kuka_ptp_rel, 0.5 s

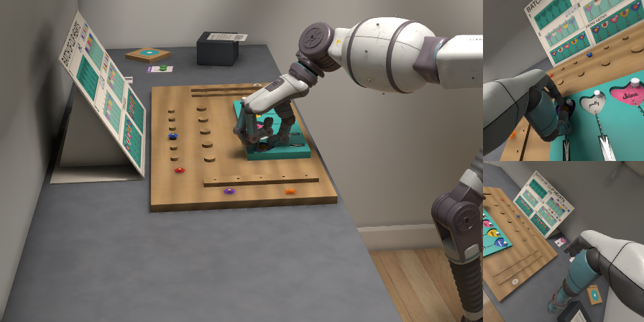R joints 26 143 -35 123 -22 7 153, 537 -546 283, 0 0 -100, 100 0 0, 119, tips 21 -14 152, 30 130 154, 6 130 155. L joints 98 31 -91 104 33 -71 76, 753 -22 35, 5 -1 -100, -99 13 -5, 7, tips 24 -37 134, 27 -74 136, 9 -55 82. Torso joints 441. Camera 1542 1374 696, -43 -81 -40, -88 47 0

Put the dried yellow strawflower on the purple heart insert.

L: GRIP(7.5)
L: SET_thumb({thumb_x -0.5, thumb_y 4.2, thumb_z 1.7})
L: SET_index({index_x -1.1, index_y -4.8, index_z 1.5})
